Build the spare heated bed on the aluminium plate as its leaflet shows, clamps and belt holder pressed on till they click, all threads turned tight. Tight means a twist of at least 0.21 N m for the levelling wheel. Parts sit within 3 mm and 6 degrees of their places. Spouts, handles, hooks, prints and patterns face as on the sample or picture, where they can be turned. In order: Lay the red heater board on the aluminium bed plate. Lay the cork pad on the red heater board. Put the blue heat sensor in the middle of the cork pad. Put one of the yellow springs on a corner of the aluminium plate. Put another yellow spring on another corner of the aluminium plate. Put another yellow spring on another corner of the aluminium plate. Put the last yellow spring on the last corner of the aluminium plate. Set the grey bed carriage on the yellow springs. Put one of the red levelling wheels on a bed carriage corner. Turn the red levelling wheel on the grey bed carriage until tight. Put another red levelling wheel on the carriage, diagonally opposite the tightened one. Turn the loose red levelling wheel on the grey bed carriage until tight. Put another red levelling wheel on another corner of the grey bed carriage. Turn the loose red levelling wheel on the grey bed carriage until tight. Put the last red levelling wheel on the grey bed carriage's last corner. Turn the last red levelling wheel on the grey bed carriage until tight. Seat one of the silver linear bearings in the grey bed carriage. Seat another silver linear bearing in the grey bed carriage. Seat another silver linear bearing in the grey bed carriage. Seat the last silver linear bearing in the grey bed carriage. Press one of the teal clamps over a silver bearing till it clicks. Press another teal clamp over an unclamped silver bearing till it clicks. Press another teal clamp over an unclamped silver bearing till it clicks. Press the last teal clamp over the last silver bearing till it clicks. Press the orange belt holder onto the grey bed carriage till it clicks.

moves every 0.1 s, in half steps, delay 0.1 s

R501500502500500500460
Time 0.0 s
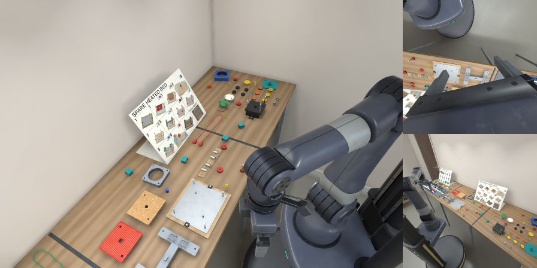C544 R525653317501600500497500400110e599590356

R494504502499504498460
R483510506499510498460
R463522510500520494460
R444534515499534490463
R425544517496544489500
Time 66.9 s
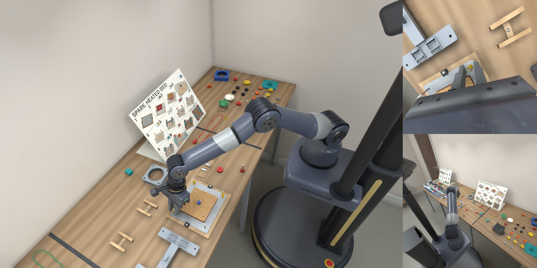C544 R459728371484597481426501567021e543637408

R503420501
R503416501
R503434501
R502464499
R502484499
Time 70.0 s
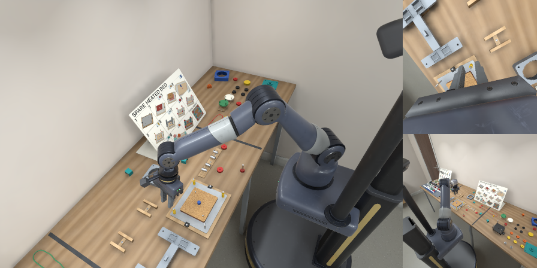C544 R457710372486598483426501567025e540618395

R546502603
R546504605503500497500
R546504603505500496500
R546502603505500496500
R547502602505500496500
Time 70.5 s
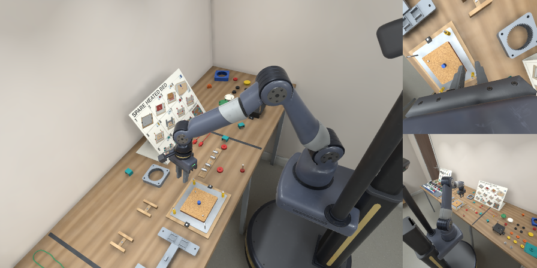C544 R470711400489598487426501567025e548609407

R547502602
R545504601503500497500
R546504603505500496500
R546504603
R548502604506500498500
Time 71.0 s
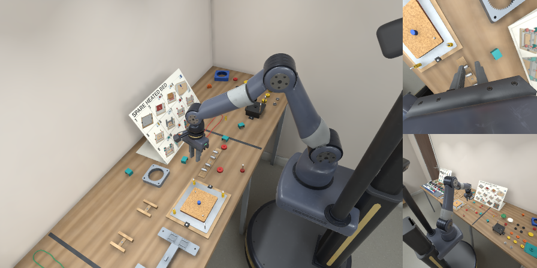C544 R482712428491599490426501567025e554606418

R547502600505500496500
R545504601505500496500
R545504601
R547504602503500497500
R548504604505500496500
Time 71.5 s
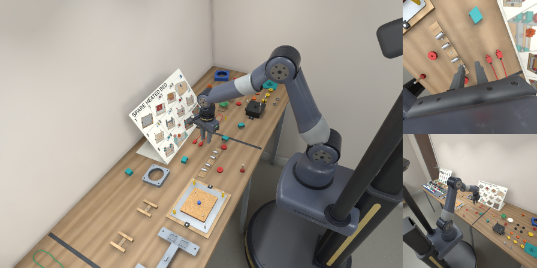C544 R494714456493599492426500567025e559605429

R546504603505500496500
R545502601505500496500
R545502601505500496500
R547504602
R547506600503500497500
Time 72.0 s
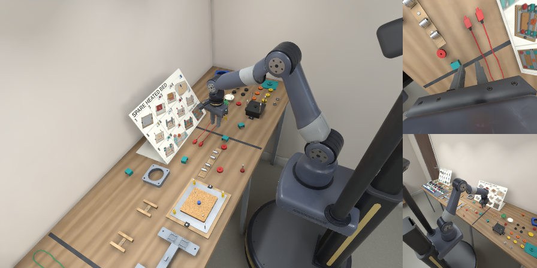C544 R507715484497600496426500567025e562607441

R546506603505500496500
R544510597505500496500
R542518591506500498500
R535524577504500499500
R524530551
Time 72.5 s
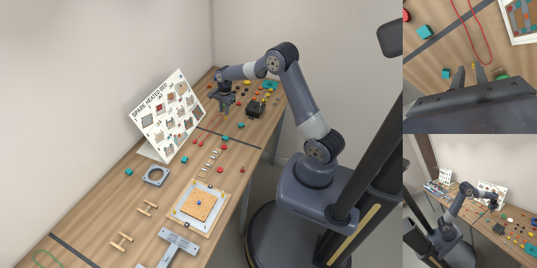C544 R518718510499600499425500567025e565613455

R512530523502500499500
R504518507
R503504501
hold
hold
hold
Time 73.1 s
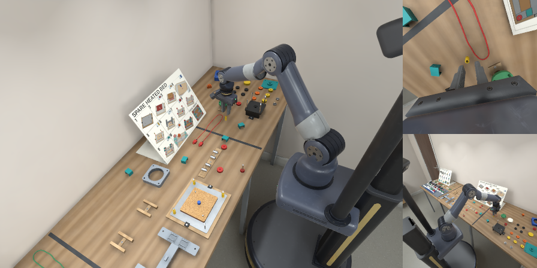C544 R521724515500600500426500567025e564617460

hold
R501500497
R501500496
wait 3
R501508496
R501520491
R501530491
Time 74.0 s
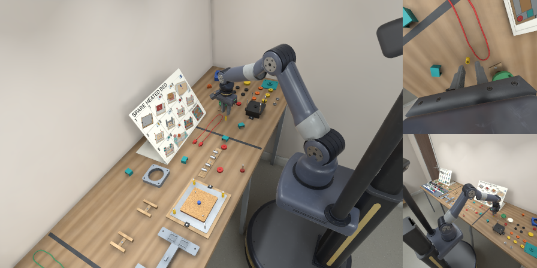C544 R520724514500600500426500567025e564617460

R502532493
R501526496
R501518497
hold
hold
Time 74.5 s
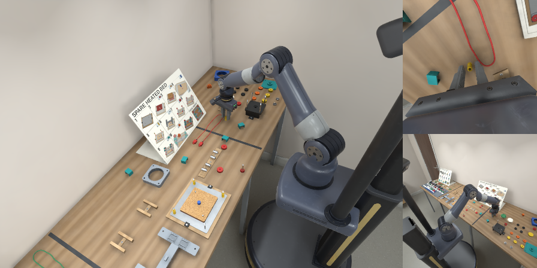C544 R520732513500600500426500567025e562620462

R502498499500500500475
hold
hold
hold
hold
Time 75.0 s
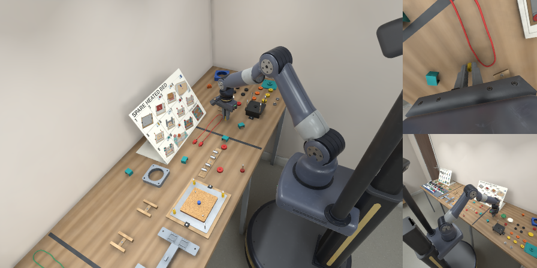C544 R520732513500600500426500567011e562620462

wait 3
R502482499
R501460497
R498434488
R495420472
R491428442
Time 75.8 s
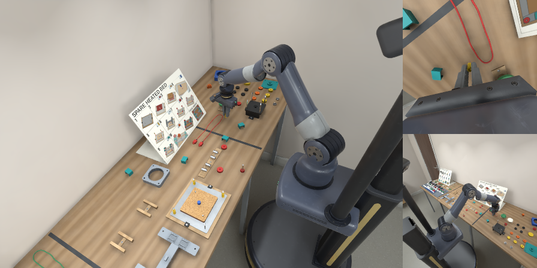C544 R520724512500600500426500567010e564616459

R488450415
R482474398
R480488391
R481496388
R482498390
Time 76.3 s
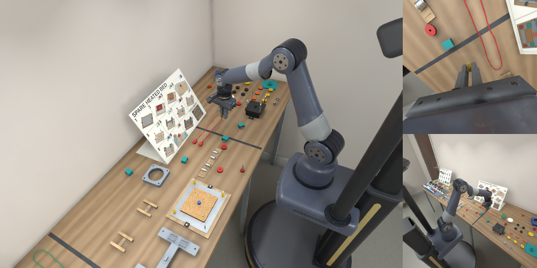C544 R516713489500600500425500567010e567605443

R480500393
R480500393
R480500391
R482498390
R481498388
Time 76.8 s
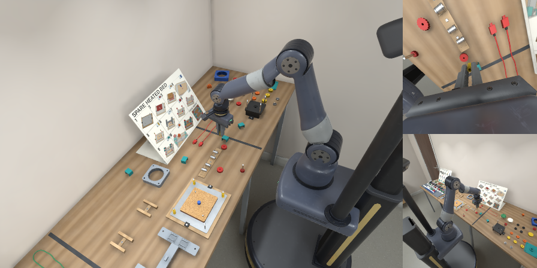C544 R510713460500600501426500567010e568600429

R480498393
R480500391
R480500391
R482498390
R482498392
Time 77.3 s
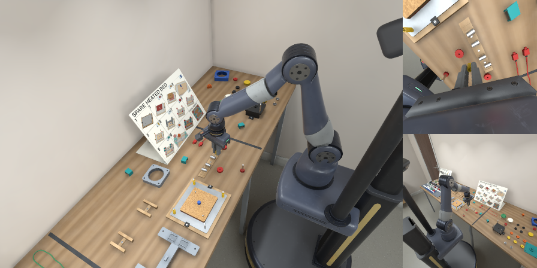C544 R504713430500600501426500567010e567598417

R482498390
R482500390
R480500393
R480500391
R480498391
